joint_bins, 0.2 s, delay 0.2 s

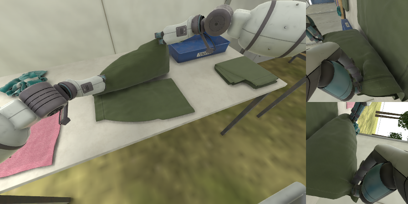R joints 113 75 -83 115 91 -22 -76, 786 -290 254, 89 1 -46, -1 100 0, 0, tips 21 51 152, 29 68 154, 6 67 153. L joints 81 54 -63 126 28 -39 -29, 733 80 132, 88 2 -47, -2 100 0, 0, tips 21 -53 151, 31 -70 155, 7 -62 152. Torso joints 392. Base. Head -20 52. Camera 221 -26 536, 58 -21 -78, -34 -94 0

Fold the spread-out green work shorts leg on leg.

126 133 128 134 121 130 134 0 128 128 128 128 128 128 128 128 128 124 129 129 130 123 129 130 0 128 128 128 128 128 128 128 128 128 128 128 128 128 128 128
